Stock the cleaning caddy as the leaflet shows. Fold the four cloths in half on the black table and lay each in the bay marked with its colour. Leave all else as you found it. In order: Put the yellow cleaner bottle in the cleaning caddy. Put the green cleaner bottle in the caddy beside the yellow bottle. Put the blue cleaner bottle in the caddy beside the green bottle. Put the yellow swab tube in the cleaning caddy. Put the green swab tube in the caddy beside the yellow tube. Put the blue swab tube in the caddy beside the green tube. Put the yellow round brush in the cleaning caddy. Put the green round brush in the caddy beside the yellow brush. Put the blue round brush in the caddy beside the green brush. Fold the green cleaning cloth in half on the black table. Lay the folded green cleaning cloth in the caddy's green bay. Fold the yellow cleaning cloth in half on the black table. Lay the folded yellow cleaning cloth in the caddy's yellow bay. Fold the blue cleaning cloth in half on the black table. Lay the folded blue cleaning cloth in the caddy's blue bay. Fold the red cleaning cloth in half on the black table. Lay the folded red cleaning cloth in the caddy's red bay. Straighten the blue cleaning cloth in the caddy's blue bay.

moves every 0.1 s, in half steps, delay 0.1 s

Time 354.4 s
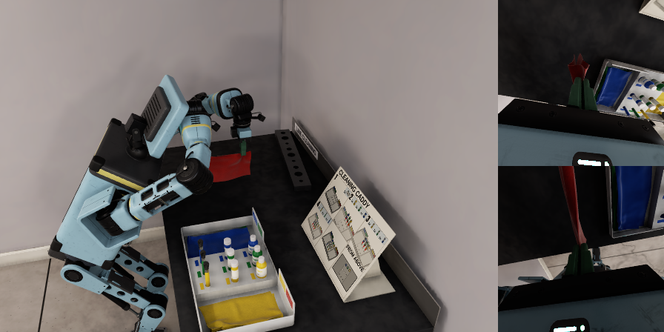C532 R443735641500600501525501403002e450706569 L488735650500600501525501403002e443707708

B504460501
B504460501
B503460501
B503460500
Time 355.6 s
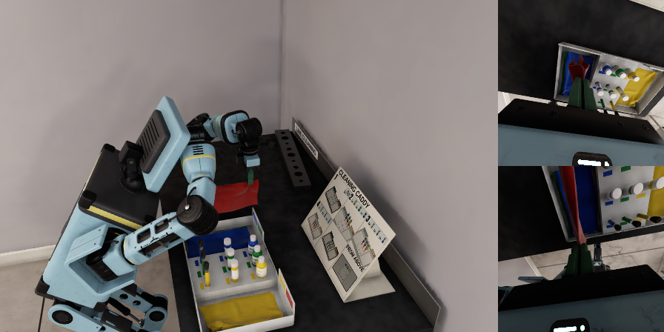C532 R450735588500600501525501403002e457706516 L495735598500600501525501403002e450707655

B503462501
B503462501
B503463501
B503464500
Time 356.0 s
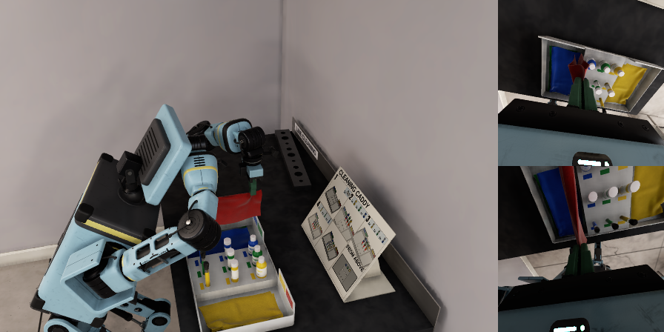C532 R452735572500600501526501403002e460706500 L497735582500600501526501403002e452707639

B503464500
B503465501
B503466501
B503467501
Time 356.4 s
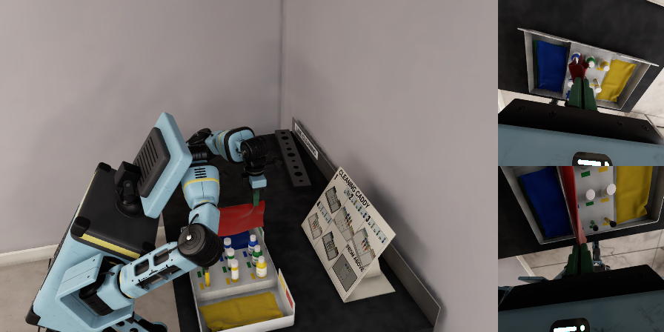C532 R454735558500600501526501403002e462706484 L499735568500600501526501403002e454707623

B503468501
B503469501
B503470500
B503472500
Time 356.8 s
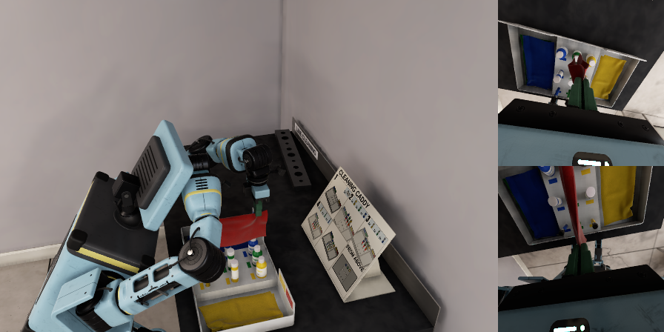C532 R457735542500600501526501404002e465706470 L502735552500600501526501403002e456707609

B502473501
B502474501
B502475500
B502477500
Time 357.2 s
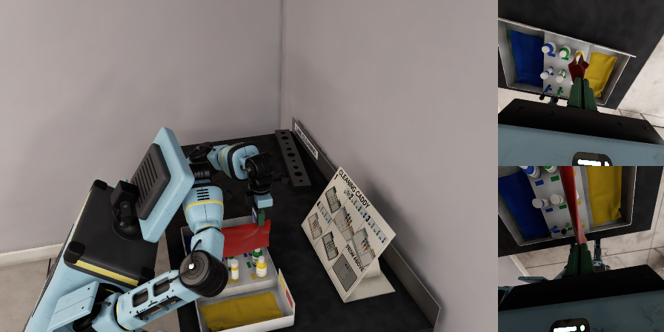C532 R458735532500600501526501404002e466706458 L503735542500600501526501404002e458707597

B502478501
B502479501
B502481500
B502483500
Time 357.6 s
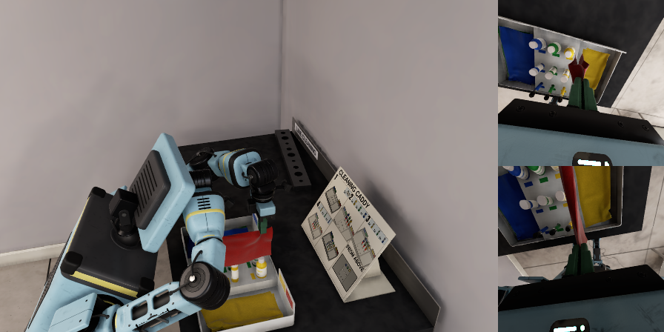C532 R460735521500600501527501404002e468706448 L505735531500600501526501404002e459707587

B501484500
B501486501
B501487501
B501489500
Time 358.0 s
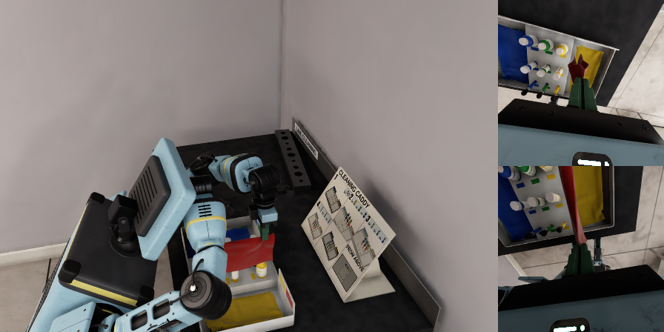C532 R461735513500600501527501404002e469706441 L506735524500600501526501404002e460707580

B501491500
B501492500
B500494500
B500496500
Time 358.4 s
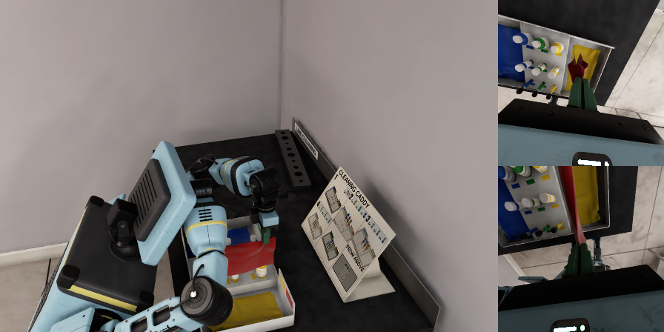C532 R462735509500600501527501404002e470706437 L506735520500600501527501404002e461707576

B500497500
hold
hold
hold
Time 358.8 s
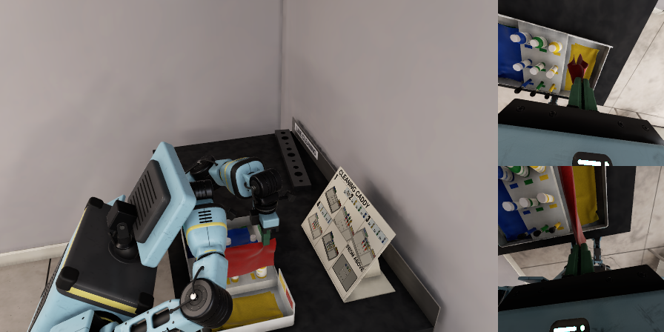C532 R462735508500600501527501404002e470706436 L506735518500600501526501404002e461707575

hold
hold
hold
hold
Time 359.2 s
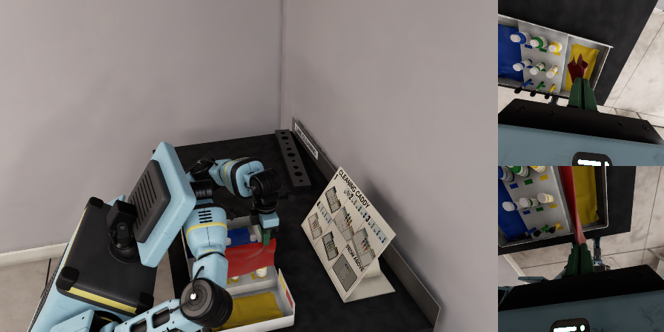C532 R462735508500600501527501404002e470706436 L506735518500600501526501404002e461707575

hold
hold
hold
R500512504502500500500 L500512504502500500500
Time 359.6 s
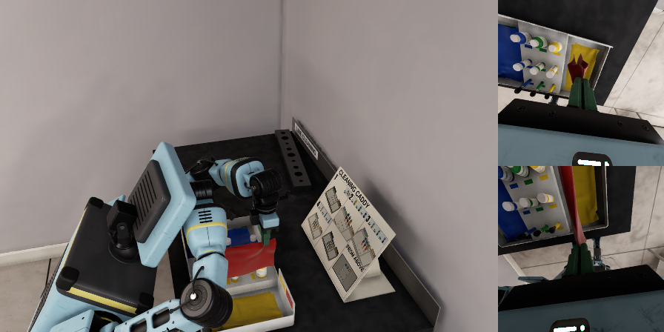C532 R462735508500600501527501404002e470706436 L506735518500600501526501404002e461707575

R500524510 L500524510504500498500
R502540516506502502500 L502542518506500498500
R502554522508502502500 L502554524508502498500
R504562524508502502500 L502560526510502498500
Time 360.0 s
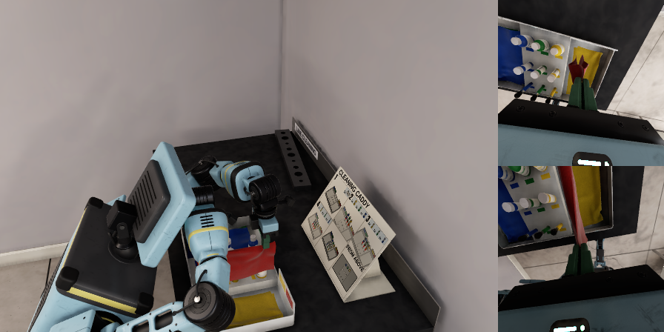C532 R462742511499600504526504403002e471709436 L506742521501600505526504404002e461709577

R502562524508502502500 L502560526510502498500
R500560522510502502500 L500560524510502498500
R502558520510502502500 L500558522510500498500
R502552516508502502500e510528498 L500552518508500498500
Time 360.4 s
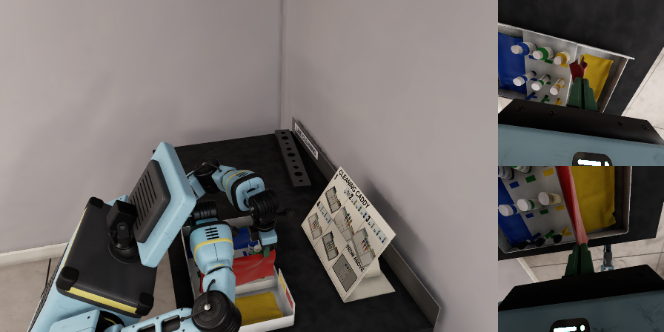C532 R462755516498599511524511404002e475718436 L507755527503599512525511404002e462714583

R498546514506500502500e508524496 L500548514506500500500
R498544512506500502500e508526496 L498544512506500502500
R498544510506500502500 L498542510506500502500
R500540504 L500540504e504512502
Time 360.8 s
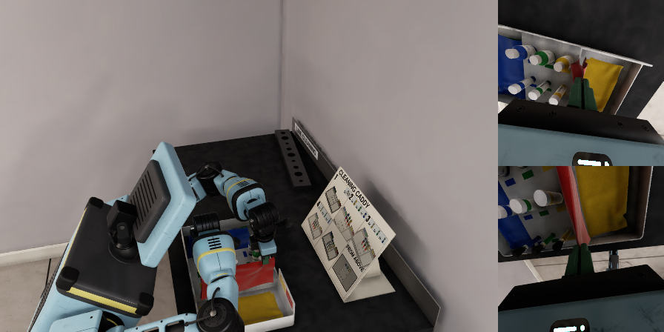C532 R462766519496599515524516404002e477724436 L506766530503599517524516404002e463719586

R502536498504500500500 L500538498504498500500e506510494
R502534490506500500500 L502532490506498500500e508508484
R504530480506500502500 L504530480504500502500
R508528470 L508528472504500502500
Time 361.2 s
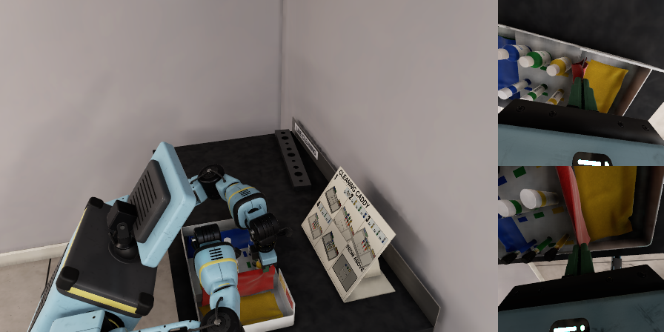C532 R462774518496598519524519405002e479729433 L507774529502598520525519405002e464721584

R510526468502500500500 L510528466504500500500
R508528464502500500500 L508526464
R508528462502500500500 L508528464502500500500
R510530464502500500500 L508530464
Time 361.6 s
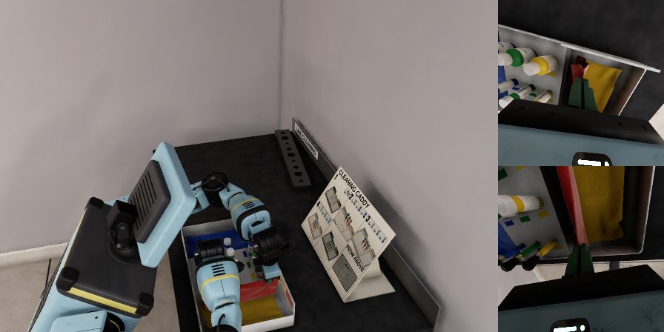C532 R464780510495598521524521405002e479735425 L508780521501597522525521406002e468724577

R510532466 L510532464502500500500
R508534466 L508534466
R508534468 L508534468
R508534470e492514466 L508532470
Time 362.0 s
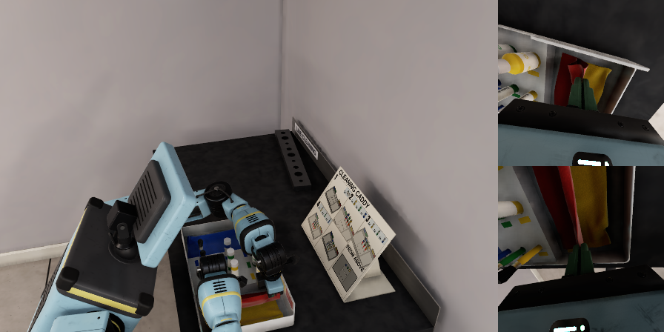C532 R466787503495598521524522405002e478740416 L510787514501597524525523406002e470728568

R508532474 L506532474
R506530478 L506530478
R504530482 L504532482
R504524484 L504524486
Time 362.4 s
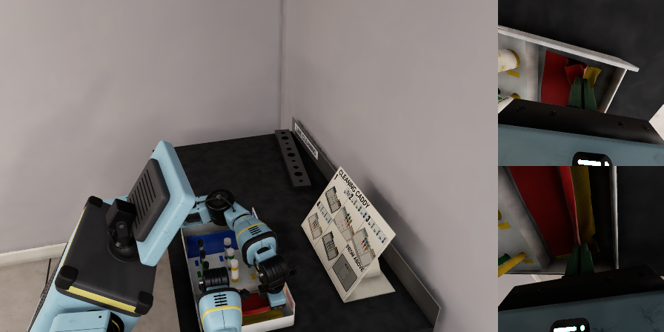C532 R467794497495598521524522405002e477744409 L512794508501597524525522406002e471732562

R502520486 L502520488
R502512490 L502514490
R502508496 L502508494
L500504498
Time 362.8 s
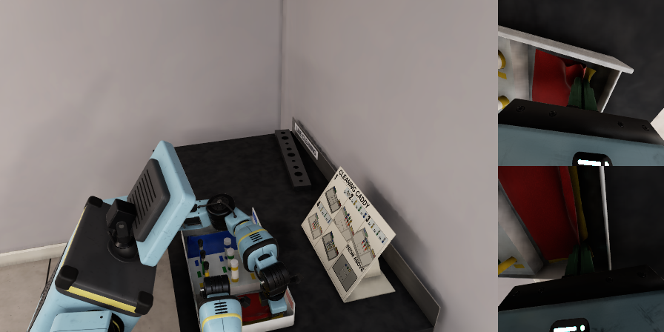C532 R468798495495598521524522405002e476746406 L512798506501597524525522406002e472735559

hold
R500500500 L500500500
R500500498502500500500
hold
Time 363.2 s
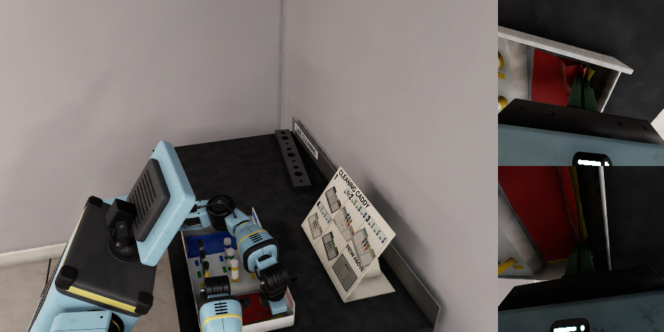C532 R468799495495598521524522405002e476747406 L512798506501597523525522406002e472735559

R500500500
R500500500500500500520 L500500500500500500520
R502500498 L500500496
R502500494 L502500492
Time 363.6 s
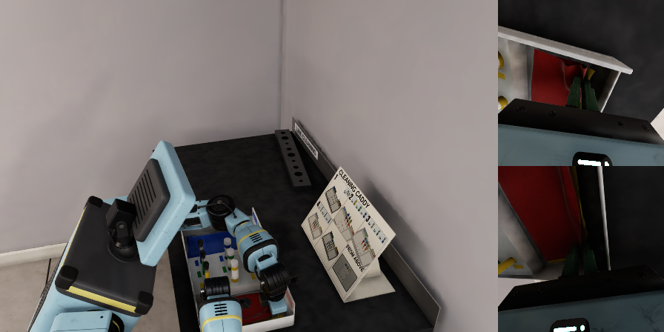C532 R468799494495597522524523406010e476747406 L512798505501597523525522406005e472735559

hold
R500500498
hold
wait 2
R500496498 L500496500
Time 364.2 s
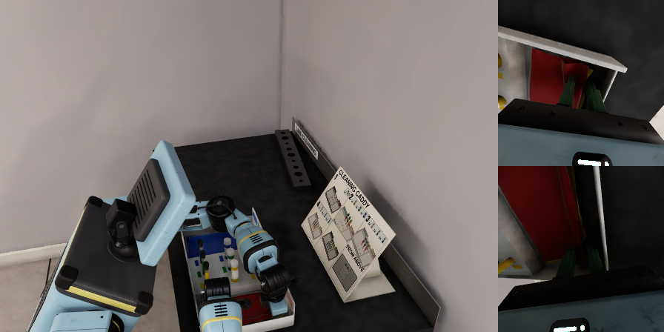C532 R468799494495597522524523406022e475747405 L513798505501597523525522406022e472735558

R500494498498500500500 L500494500
R500490498 L500490498
R500486498498500500500 L500486496498500500500
R500482498498500500500 L500482496496500500500
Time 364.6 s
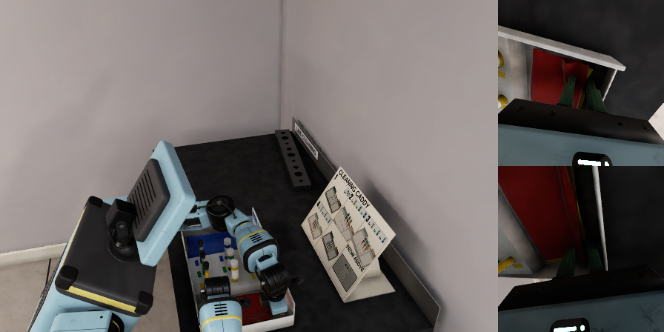C532 R468797493495598521524522405022e475746405 L513797504501597523525522406022e472735557

R500480498496500500500 L500480498496500500500
R500476498492500498500 L502476500494500498500
R500472498492500498500 L502470498492500498500
R500468498490500498500 L500468498490502498500
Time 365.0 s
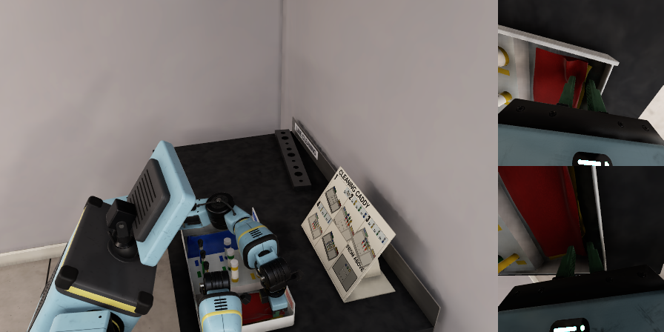C532 R468794493495598519524519405022e476743406 L513793504502598521525520405022e472732559

R500468498490500498500 L500470496490502498500
R500474498492500498500 L500474498492500498500
R500482498494500498500 L500482498494500498500
L500492500
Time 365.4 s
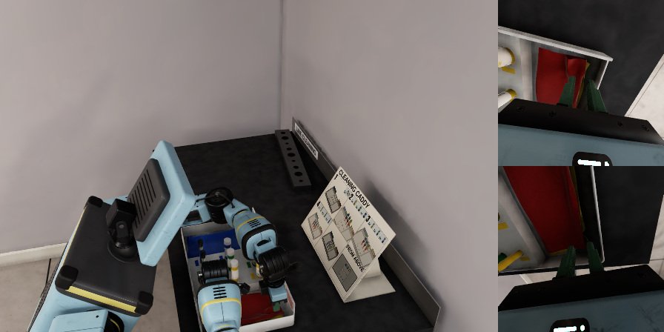C532 R468786492497599511524512404022e477737410 L513786503504599513525512404022e471730563

hold
hold
hold
R500490500498500500500 L500492500
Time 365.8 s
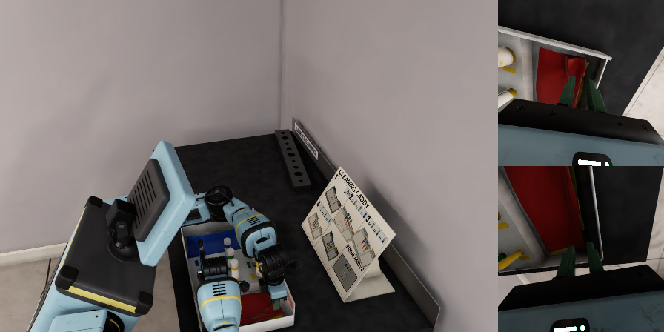C532 R468785492498599510524510403022e477736410 L513785503504599512525510404022e471729563

R500478500 L498480500498500502500
R500464498496500500500 L496464500494500504500
R500450498492498498500e496458512 L494452502490498504500
R500440498490498498500 L494444502490498502500e492474516
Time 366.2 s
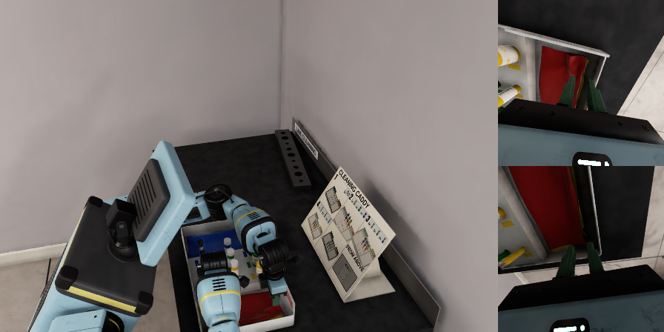C532 R468779492498600507524508403022e477734411 L512779503502600509525508403022e470728564

R498436496490498498518 L492440502490498504516
R500436488492498498500 L490434502490500504500
R500444480494498500540 L486442504494500504540
R502442474498500500531 L482440506496500502534
